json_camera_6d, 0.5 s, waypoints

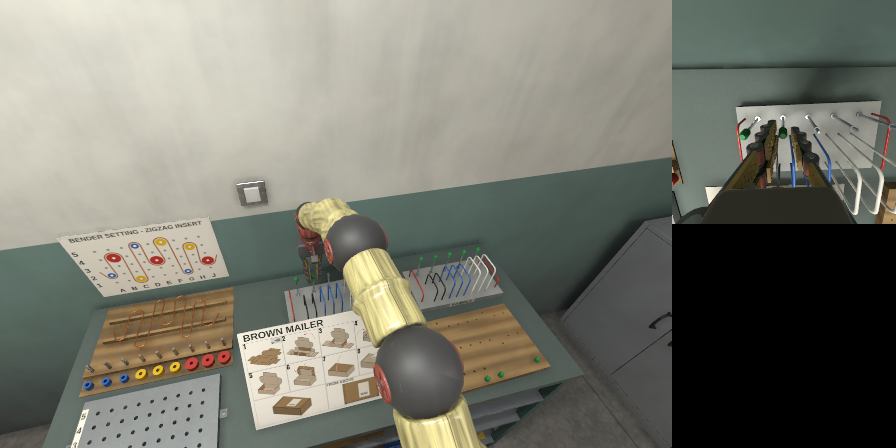R -82 180 1152, 0 75 67, 97 -17 19, 23. Base. Camera 1897, 0 -74 -67
{"arm": {"position": [-0.082, 0.180, 1.152], "rotation": [-0.250, -0.644, 0.723, 0.968, -0.167, 0.185], "gripper": 0.023}, "base": [0.000, 0.000, 0.000]}

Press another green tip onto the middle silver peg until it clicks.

{"arm": {"position": [-0.081, 0.155, 1.128], "rotation": [-0.254, -0.649, 0.717, 0.967, -0.168, 0.191], "gripper": 0.023}, "base": [0.000, 0.000, 0.000]}
